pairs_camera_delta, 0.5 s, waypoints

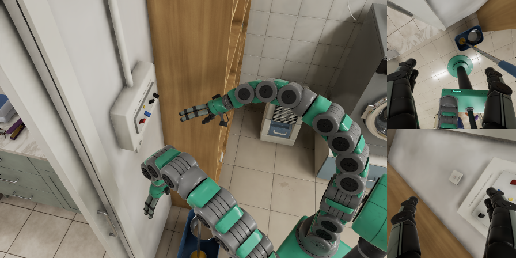R 4 -40 1224, -78 38 49, -57 -12 -81, 126, tips 0 -75 146, 12 74 147, -12 74 147. L -116 270 1182, 0 64 77, 68 -56 47, 126, tips 0 75 145, 12 -74 147, -12 -74 147. Camera 2242, 0 -64 -77

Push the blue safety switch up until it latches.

R: position x=-91 y=-29 z=-93 rotation rx=-4.6 ry=-17.0 rz=+31.1 thumb thumb_x=+0 thumb_y=+0 thumb_z=+0 index index_x=+0 index_y=+0 index_z=+0 middle middle_x=+0 middle_y=+0 middle_z=+0
